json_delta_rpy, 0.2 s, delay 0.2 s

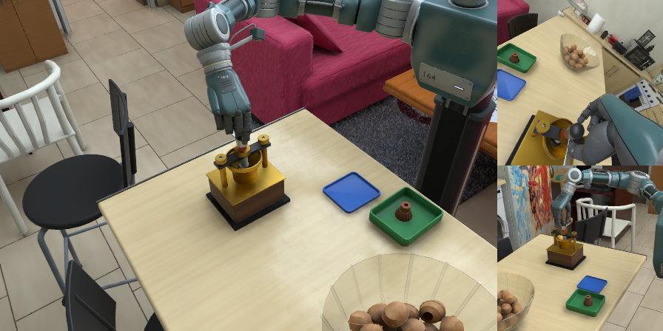R 568 -185 209, -1 0 -100, 34 94 -1, 22, tips 15 21 124, 15 72 125, 6 43 74, -10 40 66, -22 39 60. Camera 1013 424 796, -45 -59 -67, -76 65 -7

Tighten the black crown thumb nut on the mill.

{"arm": {"position": {"x": -0.2, "y": 0.2, "z": 0.1}, "rotation": {"roll": 0.3, "pitch": 0.2, "yaw": 12.1}, "grip": 0.12, "thumb": {"thumb_x": -0.4, "thumb_y": 5.5, "thumb_z": -1.3}, "index": {"index_x": 0.5, "index_y": -5.2, "index_z": -1.4}, "middle": {"middle_x": 0.1, "middle_y": -0.2, "middle_z": -0.9}, "ring": {"ring_x": 0.0, "ring_y": 0.5, "ring_z": -1.0}}}
